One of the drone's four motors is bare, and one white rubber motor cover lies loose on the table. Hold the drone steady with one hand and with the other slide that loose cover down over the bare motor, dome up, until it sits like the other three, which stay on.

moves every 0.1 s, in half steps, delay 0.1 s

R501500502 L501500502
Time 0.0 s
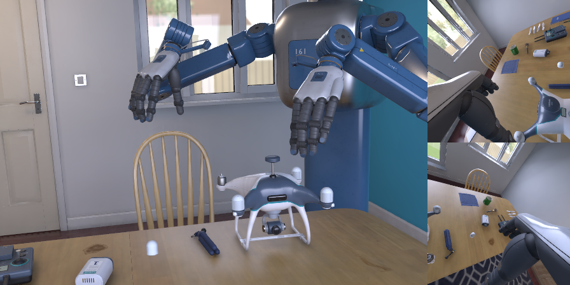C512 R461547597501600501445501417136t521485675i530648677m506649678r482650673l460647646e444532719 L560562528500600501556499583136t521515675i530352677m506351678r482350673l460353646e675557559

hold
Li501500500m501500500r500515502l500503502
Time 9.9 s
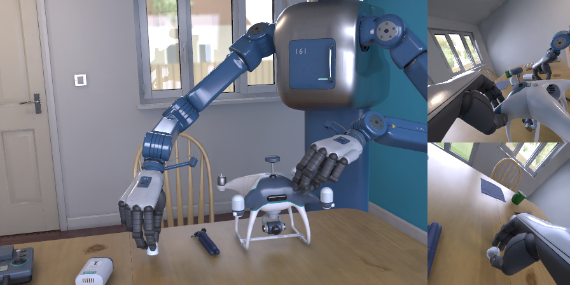C512 R452630544499600500471500404021t521544677i534587678m509586678r486557591l469556583e468559683 L560597546448585488554543573026t521458676i534408678m509414678r486440582l469442574e715580603

R500484503
R500476503
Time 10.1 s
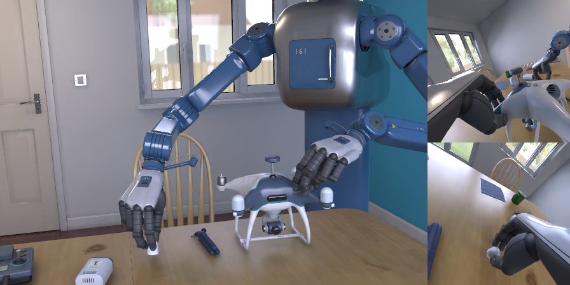C512 R453630544499600500471500404021t521544677i534587678m509586678r486557591l469556583e468559684 L560597546448585488554543573026t521458676i534408678m509414678r486440582l469442574e715580603

R500472503
R500470500
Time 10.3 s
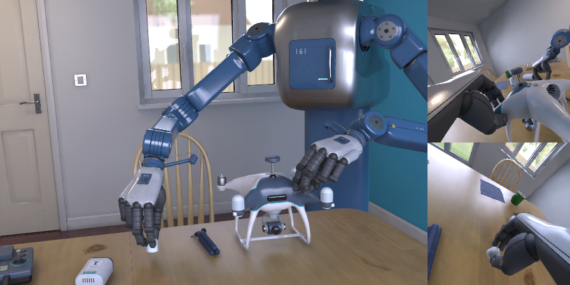C512 R453627544499600500471500404021t521544677i534587678m509586678r486557591l469556583e467559684 L560597546448585488554543573026t521458676i534408678m509414678r486440582l469442574e715580603

R500476500
R500486500
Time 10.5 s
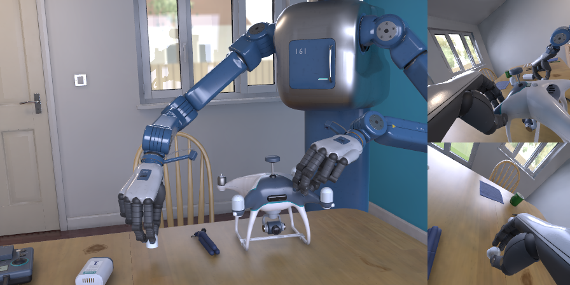C512 R452624544499600500471500404021t521544677i534587678m509586678r486557591l469556583e467558684 L560597546448585488554543573026t521458676i534408678m509414678r486440582l469442574e715580603

hold
R501500502
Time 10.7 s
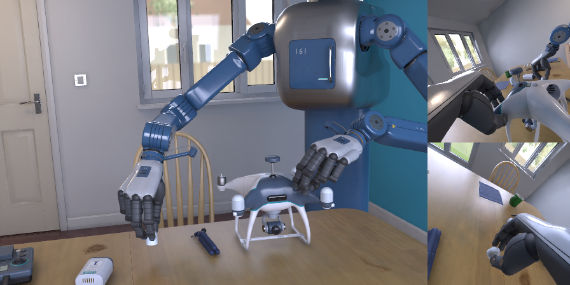C512 R452623544499600500471500404021t521544677i534587678m509586678r486557591l469556583e466557684 L560597546448585488554543573026t521458676i534408678m509414678r486440582l469442574e715580603

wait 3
R508486507
R515468514
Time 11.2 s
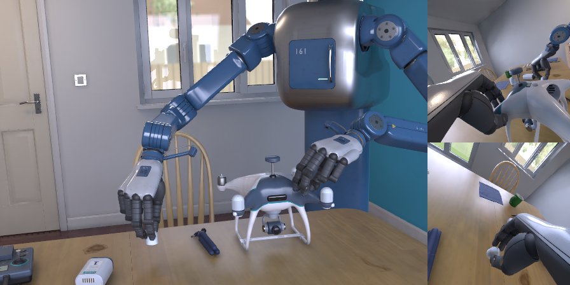C512 R453622544499600500471500404021t521544677i534587678m509586678r486557591l469556583e466557684 L560597546449585488554543573026t521458676i534408678m509414678r486440582l469442574e715580603

R524448519
R528440524e479480515
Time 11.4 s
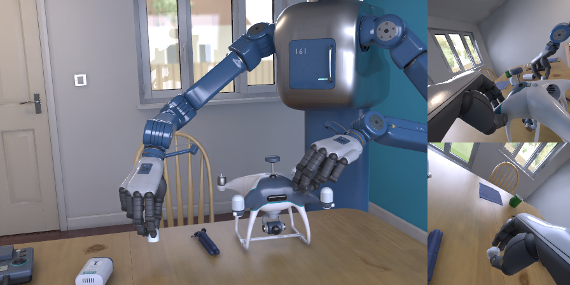C512 R454620545499600500471500404021t521544677i534587678m509586678r486557591l469556583e465557685 L560597546449585488554543573026t521459676i534408678m509414678r486440582l469442574e715580603

R534428529
R538418531
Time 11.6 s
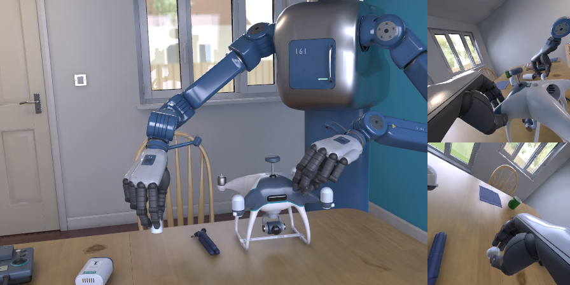C512 R457614547499600499471499404021t521544677i534587678m509586678r486557591l469556583e464556688 L560597546448585488554543573026t521458676i534408678m509414678r486440582l469442574e715580603

R543410535
R547410537
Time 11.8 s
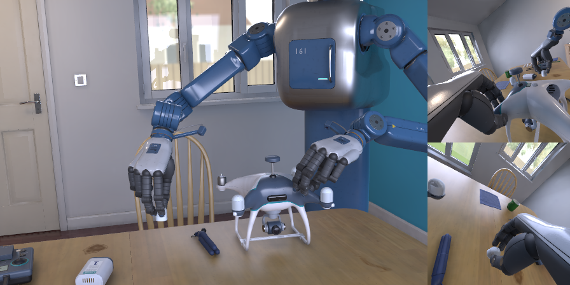C512 R460606550499600499471499404021t521544677i534587678m509586678r486557591l469556583e461554691 L560597546448585488554543573026t521458676i534408678m509414678r486440582l469442574e715580603

R554416542
R560422548
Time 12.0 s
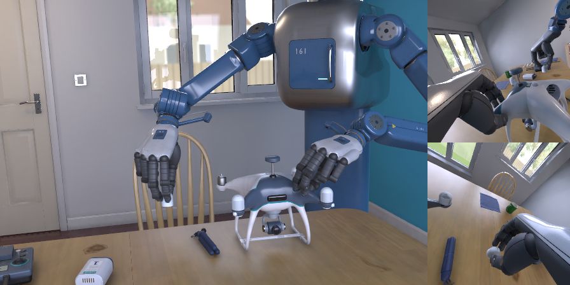C512 R465597554499600499471499404021t521544677i534587678m509586678r486557591l469556583e459552693 L560597546448585488554543573026t521458676i534408678m509414678r486440582l469442574e715580603

R568434555e482480513
R574446557503498498500
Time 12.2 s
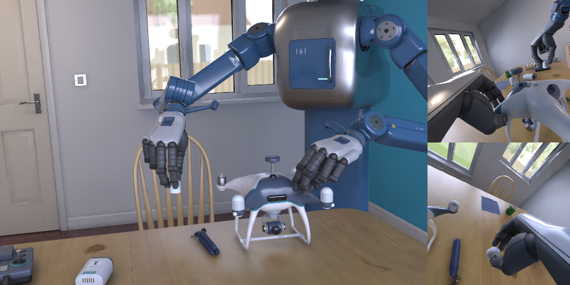C512 R471588558499600499471498404021t521544677i534587678m509586678r486557591l469556583e458551695 L560597546448585488554543573026t521458676i534408678m509414678r486440582l469442574e715580603

R579462563
R582472564 Lt499495499i500504499
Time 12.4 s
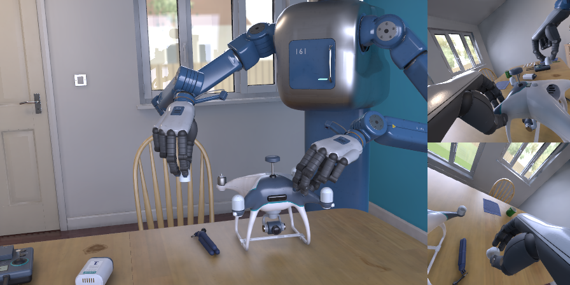C512 R478582564499600499471498404021t521544677i534587678m509586678r486557591l469556583e456550698 L560597546448585488554543573026t521458676i534408678m509414678r486440582l469442574e715580603

R578486562
R572492557
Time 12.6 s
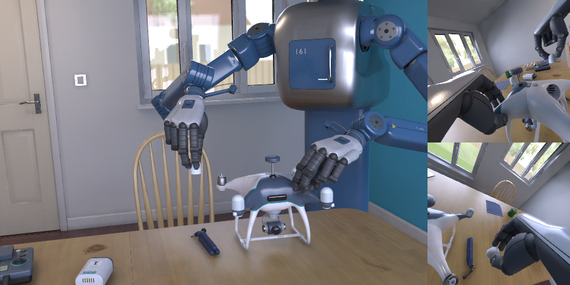C512 R486579570499600499471499404021t521544677i534587678m509586678r486557591l469556583e456551700 L560597546448585488554543573026t521458676i534408678m509414678r486440582l469442574e715580603

R561500549503500498500
R553500541e501502502
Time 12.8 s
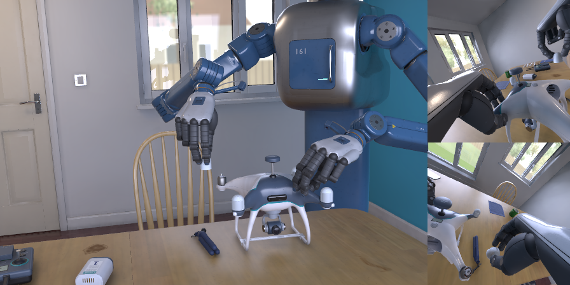C512 R493578576499600499471499404021t521544677i534587678m509586678r486557591l469556583e456552702 L560597546448585488554543573026t521458676i534408678m509414678r486440582l469442574e715580603

R541500532
R529500523
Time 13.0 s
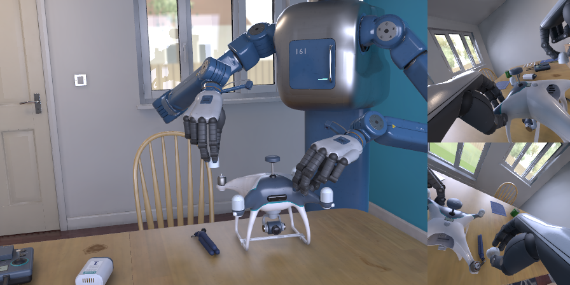C512 R499578580499600499471499404021t521544677i534587678m509586678r486557591l469556583e456553703 L560597546448585488554543573026t521458676i534408678m509414678r486440582l469442574e715580603

R517502513
R508502507
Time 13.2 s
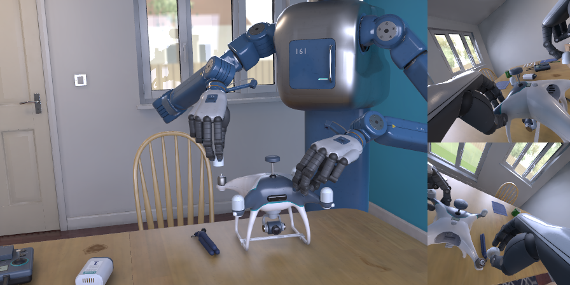C512 R502577582500600499471499404021t521544677i534587678m509586678r486557591l469556583e456553704 L560597546448585488554543573026t521458676i534408678m509414678r486440582l469442574e715580603

hold
hold
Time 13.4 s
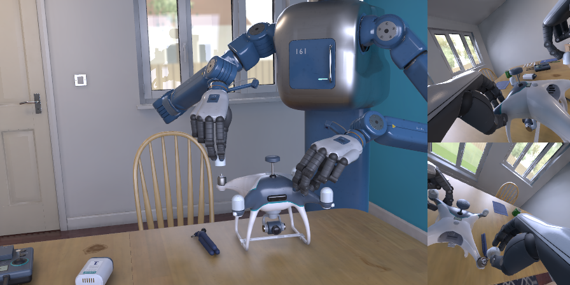C512 R503578583500600500471500404021t521544677i534587678m509586678r486557591l469556583e457553704 L560597546448585488554543573026t521458676i534408678m509414678r486440582l469442574e715580603

hold
R500512507
R502522513
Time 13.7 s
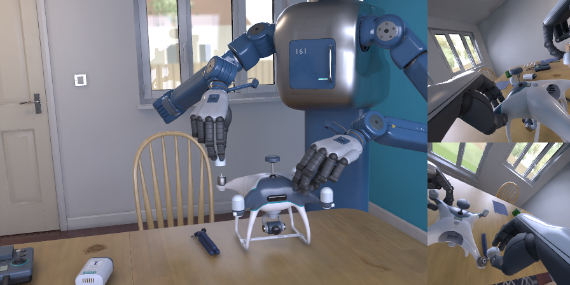C512 R503578583500600500471500404021t521544677i534587678m509586678r486557591l469556583e457553703 L560597546449585488554543573026t521458676i534408678m509414678r486440582l469442574e715580603

R504534519
R503538518
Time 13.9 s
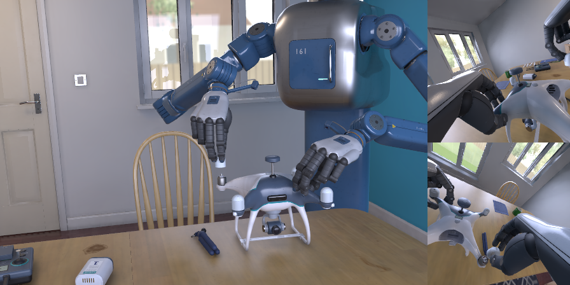C512 R503579584500600500472500404021t521544677i534587678m509586678r486557591l469556583e457554705 L560597546448585488554543573026t521458676i534408678m509414678r486440582l469442574e715580603

R501534512
R500526507
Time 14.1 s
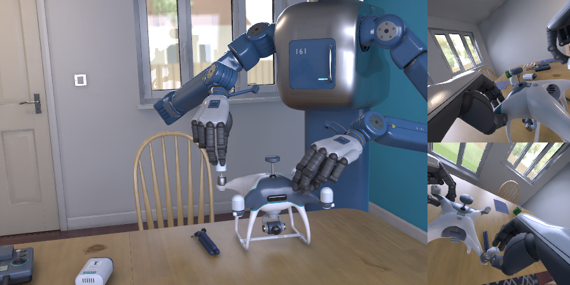C512 R504583586500600500471500404021t521544677i534587678m509586678r486557591l469556583e457555707 L560597546449585488554543573026t521458676i534408678m509414678r486440582l469442574e715580603

R500514503
hold
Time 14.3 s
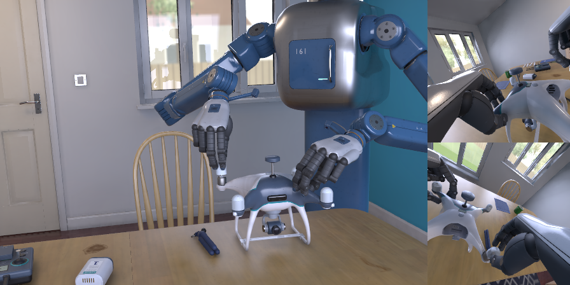C512 R504586586500600500472500404021t521544677i534587678m509586678r486557591l469556583e458556709 L560597546449585488554543573026t521458676i534408678m509414678r486440582l469442574e715580603

hold
hold
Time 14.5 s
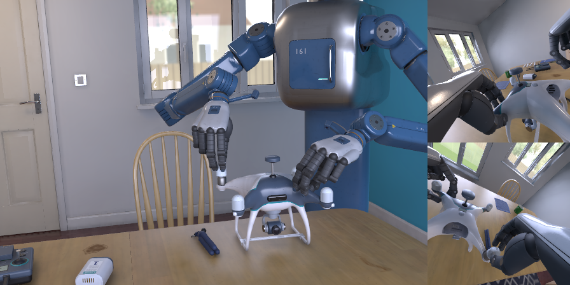C512 R504586586500600500471500404021t521544677i534587678m509586678r486557591l469556583e458556709 L560597546449585488554543573026t521458676i534408678m509414678r486440582l469442574e715580603

R501504502
R501506502
R501510502
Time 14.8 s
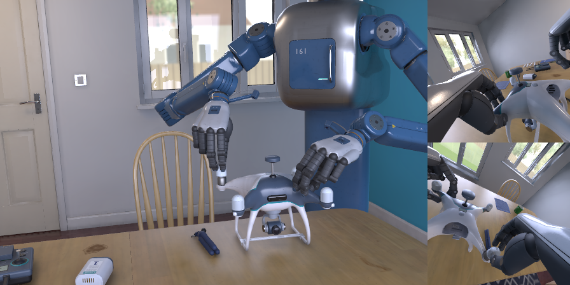C512 R504587586500600500471500404021t521544677i534587678m509586678r486557591l469556583e458556709 L560597546449585488554543573026t521458676i534408678m509414678r486440582l469442574e715580603

R498510501
R500510503
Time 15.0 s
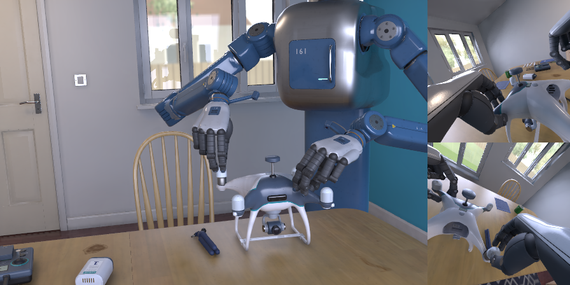C512 R504588586500600500472500404021t521544677i534587678m509586678r486557591l469556583e458557709 L560597546449585488554543573026t521458676i534408678m509414678r486440582l469442574e715580603

R500510503
R501510502
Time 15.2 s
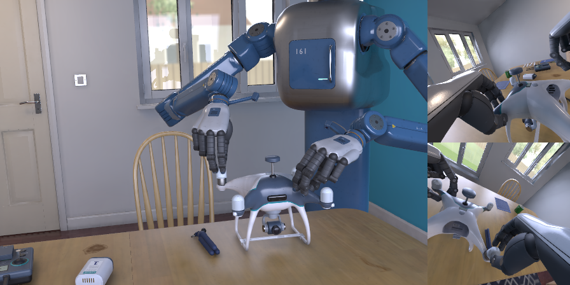C512 R504588586500600500472500404021t521544677i534587678m509586678r486557591l469556583e458557710 L560597546449585488554543573026t521458676i534408678m509414678r486440582l469442574e715580603

R500510500
R500510500
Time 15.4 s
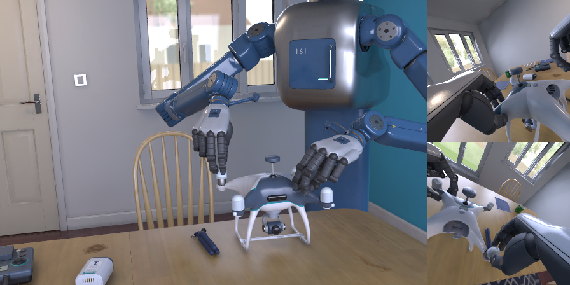C512 R504589586500600500472500404021t521545677i534587678m509586678r486557591l469556583e458557710 L560597546449585488554543573026t521458676i534408678m509414678r486440582l469442574e715580603

R500510503m500499500
Rt500501500m500501500
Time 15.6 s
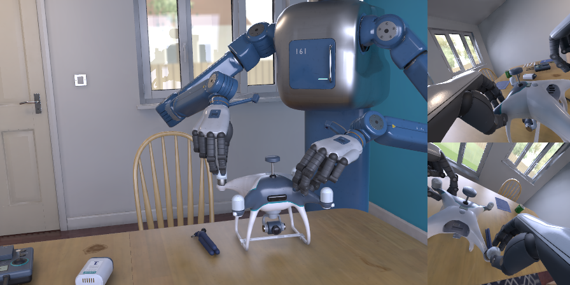C512 R504590586500600500472500404020t521545676i534587678m509586678r486557591l469556583e458558710 L560597546449585488554543573026t521458676i534408678m509414678r486440582l469442574e715580603

R500506503t500499500i500502500m500502500r500500502l501500501
Rt500498500i500503500m500504500l501500502
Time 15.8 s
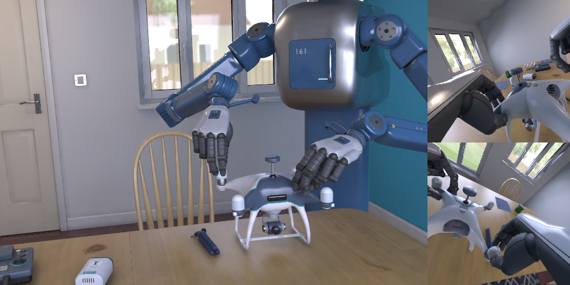C512 R504590586500600500471500404021t521544677i534587678m509587678r486557591l469556583e459558710 L560597546449585488554543573026t521458676i534408678m509414678r486440582l469442574e715580603

hold
Rm500502500l500500501
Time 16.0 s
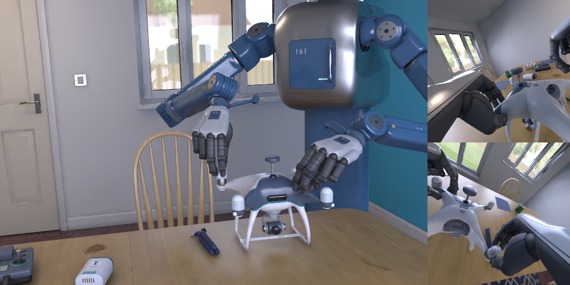C512 R504591586500600500471500404026t521543677i534589678m509589678r486557593l470556584e459558710 L560597546449585488554543573026t521458676i534408678m509414678r486440582l469442574e715580603

Rt500499500i499502500m500502500
Rt500497500i499503500m500503500
hold
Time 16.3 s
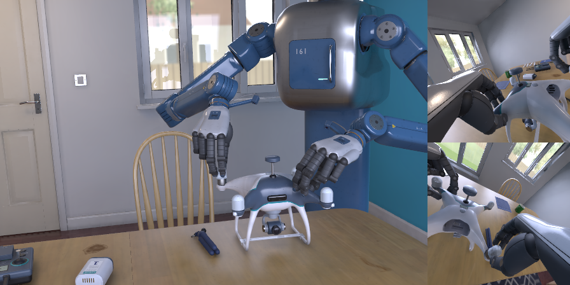C512 R504591586500600500471500404028t521542677i534591678m509591678r486557593l470556585e459558710 L560597546449585488554543573026t521458676i534408678m509414678r486440582l469442574e715580603

Ri500501500
Rt501500500
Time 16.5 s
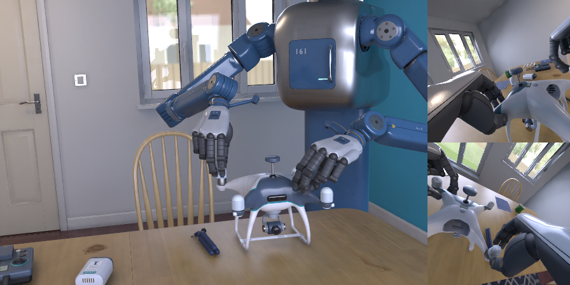C512 R504591586500600500471500404032t521540677i533593678m509593678r486557593l470556585e459558710 L560597546449585488554543573026t521458676i534408678m509414678r486440582l469442574e715580603

R501496502
R501490502t500501500
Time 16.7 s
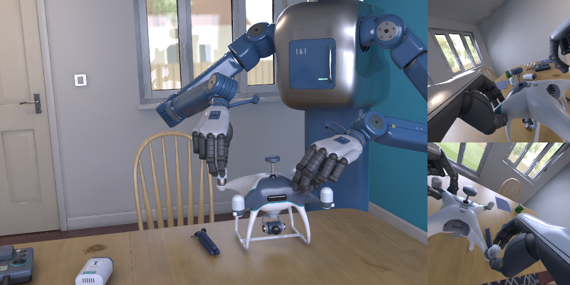C512 R504591586500600500471500404032t521540677i533593678m509593678r486557593l470556585e459558710 L560597546449585488554543573026t521458676i534408678m509414678r486440582l469442574e715580603

R501484502
R498480501 Li499505499
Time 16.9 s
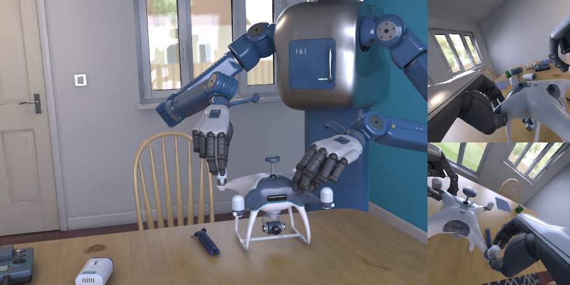C512 R504589586500600500472500404032t521540677i533593678m509593678r486557593l470556585e458558710 L560597546449585488554543573026t521458676i534408678m509414678r486440582l469442574e715580603

R498476501
R500476500
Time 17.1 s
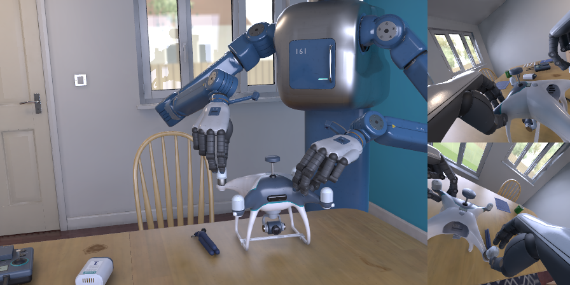C512 R503587586500600500471500404031t521540677i533593678m509593678r486557593l470556585e458557709 L560597546449585488554543573026t521458676i534408678m509414678r486440582l469442574e715580603

hold
R501496502
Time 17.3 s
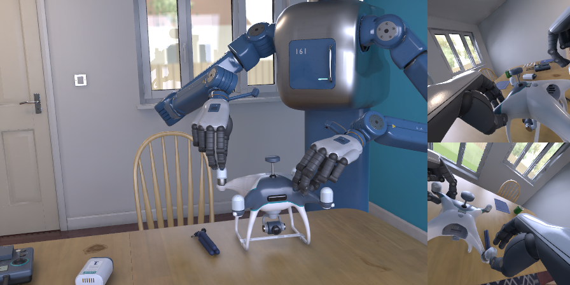C512 R504584586500600500471500404031t521540677i533593678m509593678r486557593l470556585e458556709 L560597546449585488554543573026t521458676i534408678m509414678r486440582l469442574e715580603

hold
Rt500502500m500498500
Rt500505500i500496500m500495500
Ri500492500
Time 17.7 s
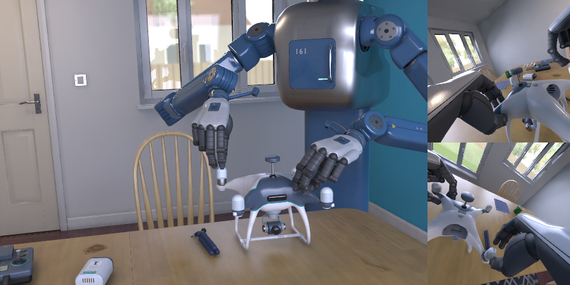C512 R504584586500600500472500404031t521541677i533593678m509593678r486557593l470556585e458556708 L560597546448585488554543573026t521458676i534408678m509414678r486440582l469442574e715580603

Rt500505500i500496500m500495500
Rt500504500i500496500m500495500
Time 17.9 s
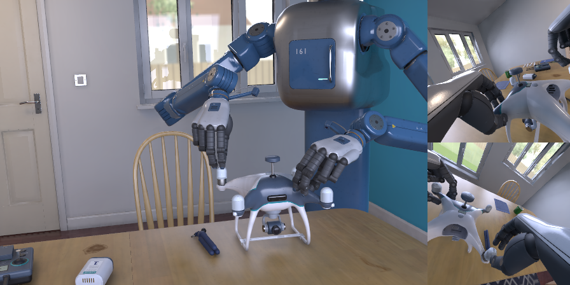C512 R504584586500600500472500404023t521544677i533589678m509589678r486557593l470556585e458556708 L560597546448585488554543573026t521458676i534408678m509414678r486440582l469442574e715580603

Rt500499500i500501500m500499500
Rt500500499i500499500m500500499r500500499l500500499
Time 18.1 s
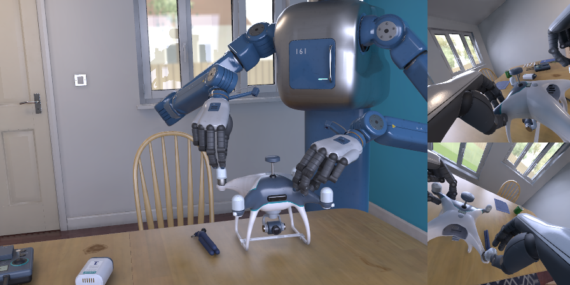C512 R504584586500600500472500404018t521547677i533587678m509586678r486557593l470556585e458556708 L560597546448585488554543573026t521458676i534408678m509414678r486440582l469442574e715580603

Rt500501500m500499500r500500501l501500500
Rt500501500i500501500m500499500r499500500
Ri500501500r500500499l500500499
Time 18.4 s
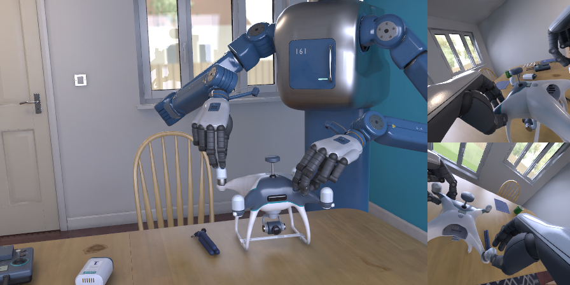C512 R504584586500600500472500404017t521547676i533586678m509585678r486557593l470556584e458556708 L560597546448585488554543573026t521458676i534408678m509414678r486440582l469442574e715580603

Ri501500500
Ri500499500l500500498
Rt500501500r500500499
hold
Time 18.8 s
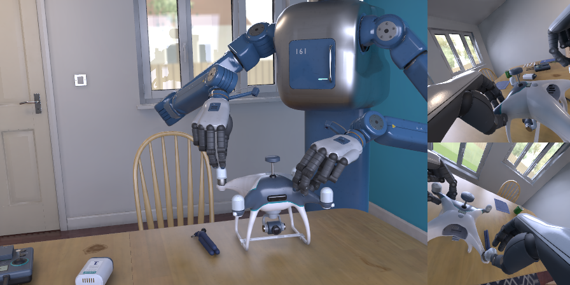C512 R504584586500600500471500404017t521547676i534586678m509585678r486557592l470556583e458556708 L560597546448585488554543573026t521458676i534408678m509414678r486440582l469442574e715580603

hold
hold
Rm500499500
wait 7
R501506502t500504499i500498499m500498499r500500498l501501499
R501510502t500505498i500497499r500500496l501501497
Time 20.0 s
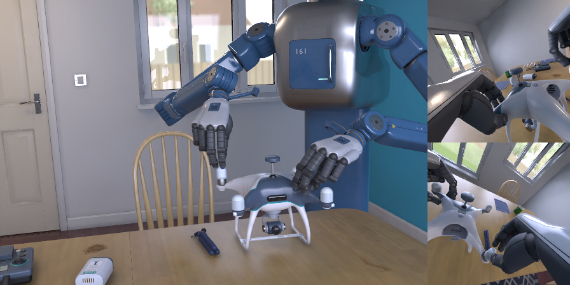C512 R504584586500600500472500404016t522548676i533586678m509584678r486557592l470556583e458556708 L560597546448585488554543573026t521458676i534408678m509414678r486440582l469442574e715580603

R501514502t500505499r500500496l501501496
R500514503r500500496
